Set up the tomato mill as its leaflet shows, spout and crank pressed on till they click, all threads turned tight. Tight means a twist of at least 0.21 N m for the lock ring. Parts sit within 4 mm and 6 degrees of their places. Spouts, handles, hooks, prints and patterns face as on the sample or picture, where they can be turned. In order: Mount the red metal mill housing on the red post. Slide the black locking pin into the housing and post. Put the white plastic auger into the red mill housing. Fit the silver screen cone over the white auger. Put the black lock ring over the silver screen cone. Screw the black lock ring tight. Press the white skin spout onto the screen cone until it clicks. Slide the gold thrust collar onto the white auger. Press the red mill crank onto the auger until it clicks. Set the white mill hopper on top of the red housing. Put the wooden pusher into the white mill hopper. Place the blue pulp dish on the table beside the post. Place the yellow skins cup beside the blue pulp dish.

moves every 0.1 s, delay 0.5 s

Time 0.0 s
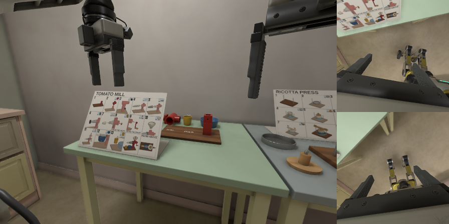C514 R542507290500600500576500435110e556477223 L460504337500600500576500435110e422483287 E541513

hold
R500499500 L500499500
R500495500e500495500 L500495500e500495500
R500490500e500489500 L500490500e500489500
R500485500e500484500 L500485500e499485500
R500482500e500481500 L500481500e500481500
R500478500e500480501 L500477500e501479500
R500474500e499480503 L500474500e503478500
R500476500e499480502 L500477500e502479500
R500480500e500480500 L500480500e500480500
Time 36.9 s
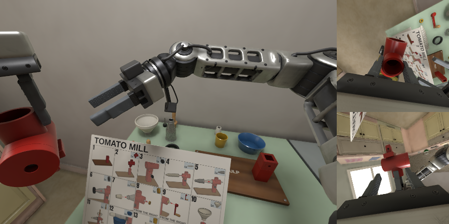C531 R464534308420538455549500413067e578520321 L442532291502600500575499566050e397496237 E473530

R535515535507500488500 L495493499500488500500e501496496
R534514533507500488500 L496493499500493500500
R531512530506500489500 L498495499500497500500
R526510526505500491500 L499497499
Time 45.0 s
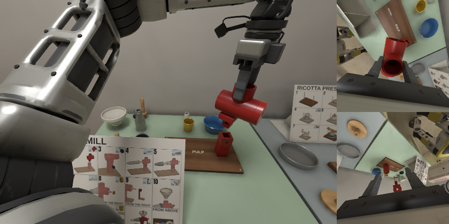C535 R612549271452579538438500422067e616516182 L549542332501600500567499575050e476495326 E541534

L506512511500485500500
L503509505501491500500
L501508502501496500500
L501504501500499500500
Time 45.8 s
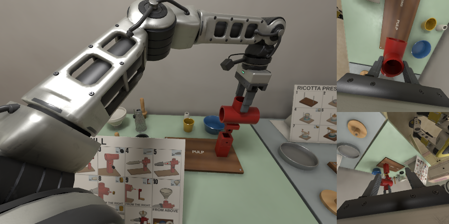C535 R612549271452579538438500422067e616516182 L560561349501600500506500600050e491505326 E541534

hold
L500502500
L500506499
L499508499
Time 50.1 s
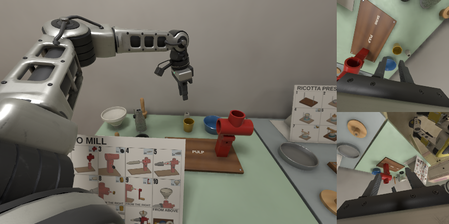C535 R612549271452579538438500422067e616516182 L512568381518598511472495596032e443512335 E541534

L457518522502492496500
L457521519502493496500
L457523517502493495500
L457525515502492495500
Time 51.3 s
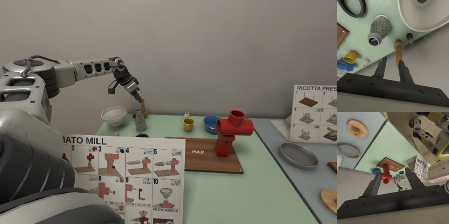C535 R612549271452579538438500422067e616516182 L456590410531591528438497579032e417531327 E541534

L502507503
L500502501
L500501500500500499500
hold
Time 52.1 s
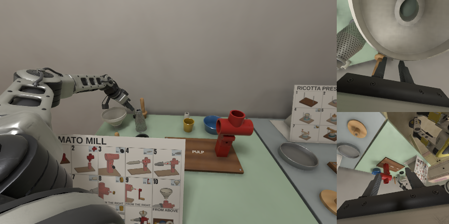C535 R612549271452579538438500422067e616516182 L443606416533587537426499568032e418536327 E541534

L503506503
L505513506
L507516508
L507517508
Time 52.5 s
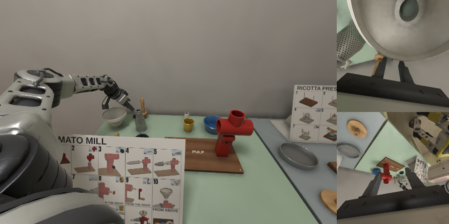C535 R612549271452579538438500422067e616516182 L443606416534586537426500568032e418536327 E541534

L506515507
L504512506
L502507503
hold
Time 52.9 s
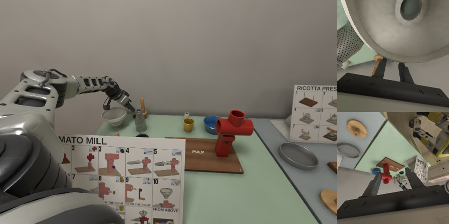C535 R612549271452579538438500422067e616516182 L445609417534587537427500568032e421538329 E541534

hold
L500499500500500500467
hold
hold
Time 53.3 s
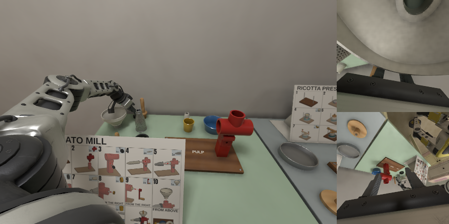C535 R612549271452579538438500422067e616516182 L447615420534587537427500568032e428542333 E541534

hold
hold
hold
R499498500501497497500 L501489499
R498496501503493494500 L502477496
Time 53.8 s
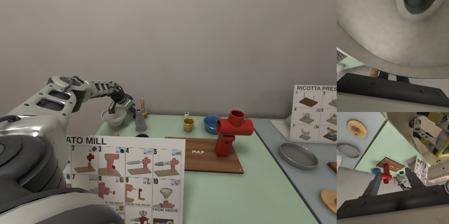C535 R612549271452579538438500422067e616516182 L447616421534587537426500568006e428543333 E541534

R494494503505488490500 L505466489497500499500
R490492506506484486500 L509460483493501498500
R484489510507481483500 L513457478489502498500
R479487512508480482500 L515456474487502497500
R475486514508480482500 L518456472486502496500
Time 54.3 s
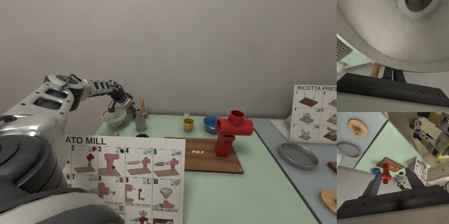C535 R612548271454580537442504419067e616516183 L448611420534586537426500568005e425539332 E541534

R473485515508479483477 L520457471485503496500
R473486516508479483500e495483514 L524460469484503496500
R474487516508479482500 L528463468483503496500
R475488515508480482500 L532465467483503496500
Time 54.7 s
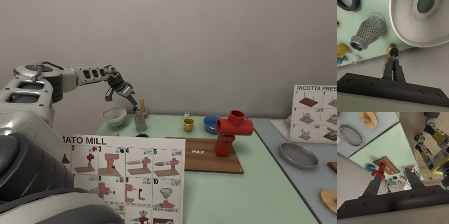C535 R605543275464587535470525408067e615512186 L453592411538589524428512568005e418532328 E541534

R476490515508480482500 L535469465483503496500
R478492514508479482500 L537473465484503496500e510488505
R478493513508479483500 L538476466484503496500
R478493512508479483500 L540478466484503496500
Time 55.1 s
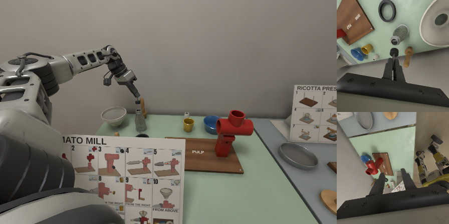C535 R595538280475590536504538408044e614508190 L461577399543590505431529566005e418529327 E541534

R478493512508480482500 L541481465484503496500
R477492512508480482500e493488509 L541483466484503496500
R476491512508479483500e492488509 L542484466485503496500
R475490512508479482500 L542484466485503496500
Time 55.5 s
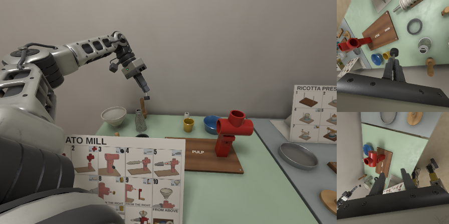C535 R584534287488590542544542421044e611502196 L477563385548586481436549559005e421525329 E541534

R474490513508480482500 L542485467486502496500
R473490513508479483500 L542485467486502496500
R474490512508479483500 L541485467486502496500e517495505
R479492511508481483500 L541484467486502496500
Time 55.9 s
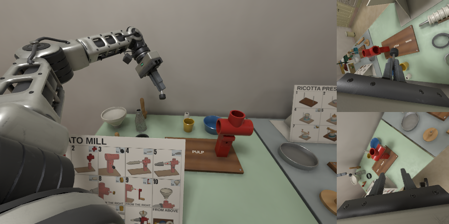C535 R574530292498586551576534445044e609498201 L495555370551576460442565548005e427522331 E541534

R483495510508482484500 L541484466486502497500
R488498509506484487500 L541485467486502497500
R493501508504488490500 L541484467486502496500
R497503507503492494500 L541484467485502496500
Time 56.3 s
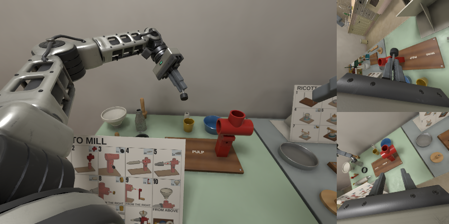C535 R562526297502579561596516476044e605493206 L514548355554562442448578535005e434521334 E541534

R499505506502496497500 L539484467485502496500e526501504
R500504504501498499500 L535486470486502496500e525501503
R500502502500499499500 L530488475488502497500
R500501501 L522492481492501498500
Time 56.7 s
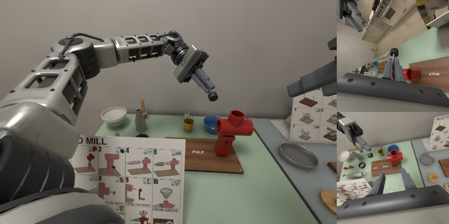C535 R556524302502572570600495503044e603492210 L533542340554545429453586519005e443520337 E541534

L515495486
L508498491
L503499496
L501500499
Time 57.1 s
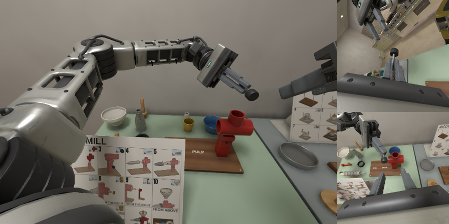C535 R555525304501570572599490509044e603493212 L549535327553526419458591501005e454521339 E541534

hold
hold
hold
R500505506
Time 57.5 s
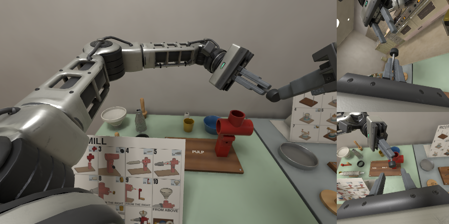C535 R555526304501570572599489509044e603493212 L555533321553521418459591497005e459522339 E541534

R501511512e498501508
R501514515
R500514515
R500513513
R501511511
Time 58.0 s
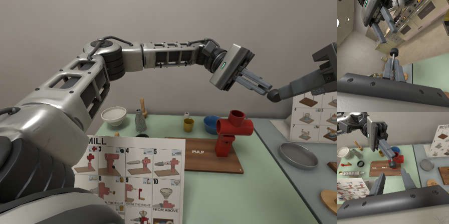C535 R555526304501570572599489509044e603493212 L555533321553521418459591497005e459521339 E541534

R500506506
hold
hold
R500500500500500501460
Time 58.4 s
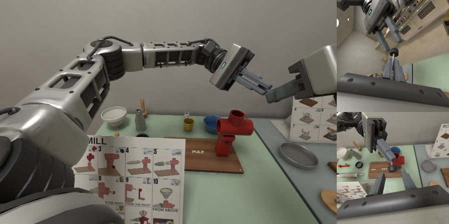C535 R555532311501570571599489509044e602494217 L555533321553521418459591497005e459521339 E541534

R500500500500500501460
R500500500500500500471
hold
hold
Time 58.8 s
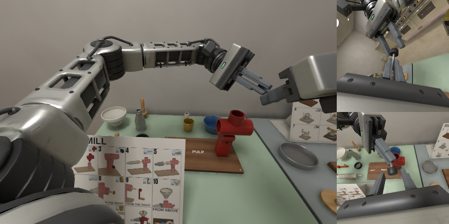C535 R555534313501570572599489509044e602495219 L555533321553521418459591497005e459521339 E541534

hold
L500500500500500500518
hold
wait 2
L497499506
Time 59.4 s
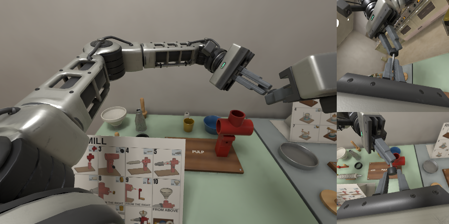C535 R555534313501570572599490509024e602495219 L555533321553521418459591497005e459521339 E541534

L490496515
L486494522
L485494523
L489496518
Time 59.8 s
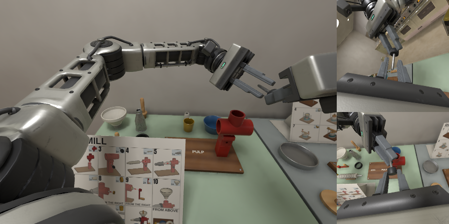C535 R555534313501570572599490509024e602495219 L555533321553521418459591497023e459521339 E541534

L494498509
L498499503
hold
hold
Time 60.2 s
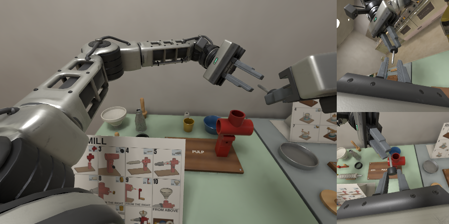C535 R555534313501570572599490509024e602495219 L551531328553521418459591497023e458522339 E541534

hold
R500505499500500501500 L493502506
R500513498500501503500 L484505512
R500526501500502505500 L473513515e483504500
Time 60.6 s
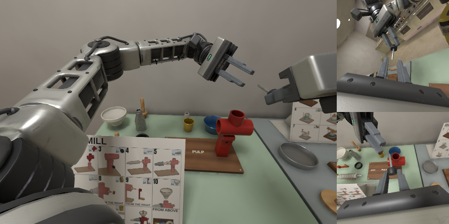C535 R555534313501570572599490509024e602495219 L548530332553521418459591497023e458522339 E541534

R500537505500502506500 L466521515e476506499
R500546508500502507500 L464523513
R500551509500503507500 L467522512
R500552509499503508500 L474517510
R500552508499503508500 L482512507
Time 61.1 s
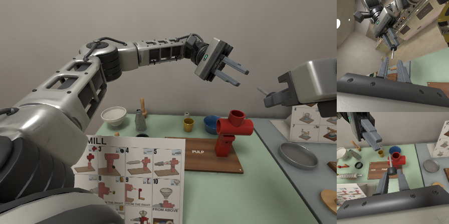C535 R555537313500570572599492508024e603496219 L545531334553521418459591497023e456523339 E541534

R500552508500503508500e505535512 L490507504
R500552509500503508500e503535511 L496503502
R500551509500503508500
R500548509500503507500
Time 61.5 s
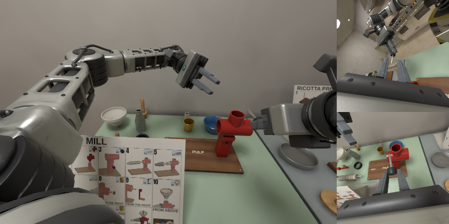C535 R555556316496570571600502504024e606507224 L530541340553521418460591497023e446527338 E541534

R500541508500502506500
R501533508500502506500
R501521509
R500510510500501501500
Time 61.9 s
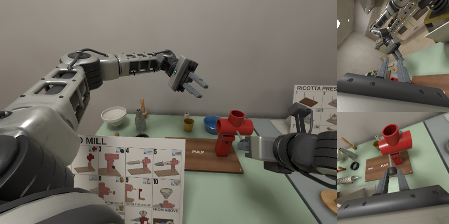C535 R555579319490570571599514500024e608522230 L525544342553521418459591497023e443528338 E541534

R500503508
R501501504500500501500
hold
R500500500
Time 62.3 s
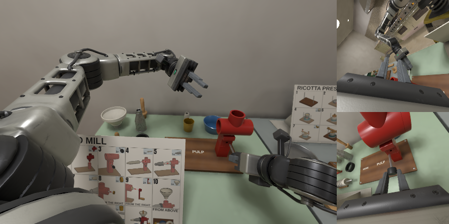C535 R555598323485569571597525496024e608537233 L525544342553521418459591497023e443528338 E541534

hold
hold
R500500500
hold
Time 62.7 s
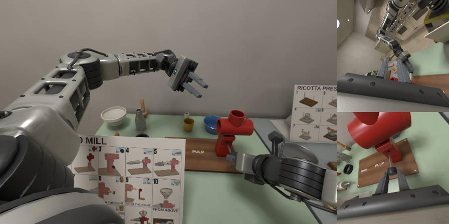C535 R555601327485569571596526495024e607539235 L525544342553521418459591497023e443528338 E541534

hold
R500500503
R500500506
R500500507
R501500507
R501500506
R500500505
R500500503
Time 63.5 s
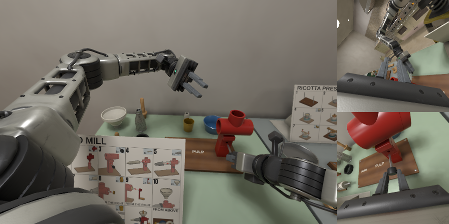C535 R555601327485569571596526495024e606539235 L525544342553521418459591497023e443528338 E541534

hold
hold
hold
R500500505
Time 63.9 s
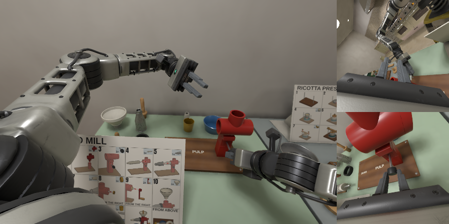C535 R555601330485569571596526495024e605539237 L525544342553521418459591497023e443528338 E541534

R501500509
R501500511
R501500511
R500500511
R500500511
